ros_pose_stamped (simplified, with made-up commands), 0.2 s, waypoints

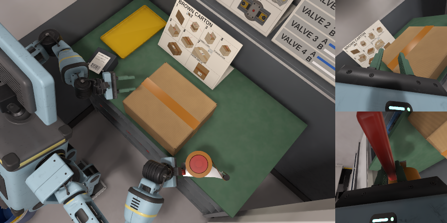R 397 -542 1046, 43 -24 -87, 66 74 12, 22. L 517 -132 1129, 84 -48 -24, -51 -57 -64, 40. Base. Camera 199 -616 2199, 29 24 -93, 70 -71 3
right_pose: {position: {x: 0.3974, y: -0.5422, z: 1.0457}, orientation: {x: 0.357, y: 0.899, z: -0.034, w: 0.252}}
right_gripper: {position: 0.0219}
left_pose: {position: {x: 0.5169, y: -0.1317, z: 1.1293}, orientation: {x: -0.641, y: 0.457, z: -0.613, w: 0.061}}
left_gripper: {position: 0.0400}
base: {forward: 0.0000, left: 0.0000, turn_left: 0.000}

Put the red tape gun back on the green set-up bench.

right_pose: {position: {x: 0.3972, y: -0.5422, z: 1.0471}, orientation: {x: 0.357, y: 0.898, z: -0.034, w: 0.257}}
right_gripper: {position: 0.0003}
left_pose: {position: {x: 0.5167, y: -0.1316, z: 1.1295}, orientation: {x: -0.641, y: 0.457, z: -0.613, w: 0.061}}
base: {forward: 0.0001, left: -0.0076, turn_left: 0.010}
